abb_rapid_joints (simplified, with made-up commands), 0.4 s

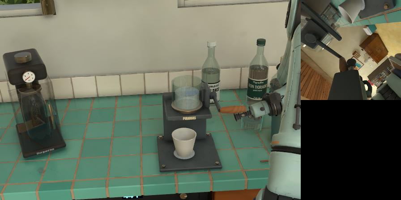R joints 110 40 5 99 59 91 -22, 275 -526 192, 95 15 -27, -31 46 -84, 40. Camera 456 412 738, 6 -89 -46, -100 -4 -5
MoveAbsJ [109.7,40.0,5.4,98.9,59.2,91.2,-22.0], v10, fine, tool0;
g_MoveTo 40.0;

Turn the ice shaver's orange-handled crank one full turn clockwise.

MoveAbsJ [110.2,37.7,5.2,95.3,67.3,102.4,12.0], v200, fine, tool0;
